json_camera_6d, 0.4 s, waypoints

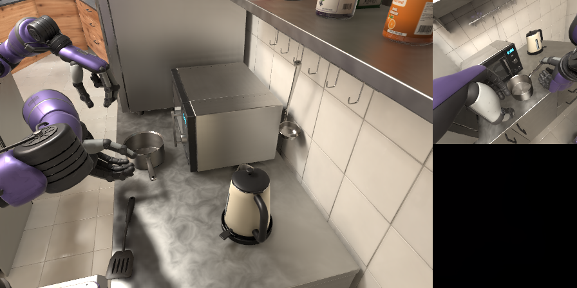R -328 73 1078, 96 19 19, -25 87 42, 47, tips 26 45 217, 37 118 219, 7 119 219, -22 119 213, -48 123 191. L -505 -182 1236, 7 90 43, -100 8 -1, 46, tips 26 -46 218, 41 -118 220, 11 -118 220, -17 -71 116, -37 -68 104. Camera 829, 0 -81 -59
{"right": {"position": [-0.328, 0.073, 1.078], "rotation": [0.083, 0.453, -0.888, -0.255, 0.871, 0.420], "gripper": 0.047, "thumb": [0.026, 0.045, 0.217], "index": [0.037, 0.118, 0.219], "middle": [0.007, 0.119, 0.219], "ring": [-0.022, 0.119, 0.213], "little": [-0.048, 0.123, 0.191]}, "left": {"position": [-0.505, -0.182, 1.236], "rotation": [0.039, 0.430, -0.902, -0.997, 0.078, -0.006], "gripper": 0.046, "thumb": [0.026, -0.046, 0.218], "index": [0.041, -0.118, 0.220], "middle": [0.011, -0.118, 0.220], "ring": [-0.017, -0.071, 0.116], "little": [-0.037, -0.068, 0.104]}}

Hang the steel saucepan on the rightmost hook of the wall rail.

{"right": {"position": [-0.328, 0.092, 1.110], "rotation": [0.099, 0.464, -0.880, -0.254, 0.867, 0.429], "gripper": 0.047, "thumb": [0.026, 0.045, 0.217], "index": [0.037, 0.118, 0.219], "middle": [0.007, 0.119, 0.219], "ring": [-0.022, 0.119, 0.213], "little": [-0.048, 0.124, 0.191]}, "left": {"position": [-0.506, -0.181, 1.235], "rotation": [0.035, 0.436, -0.900, -0.999, 0.049, -0.015], "gripper": 0.046, "thumb": [0.027, -0.046, 0.218], "index": [0.041, -0.118, 0.220], "middle": [0.011, -0.118, 0.220], "ring": [-0.017, -0.071, 0.115], "little": [-0.037, -0.068, 0.105]}}
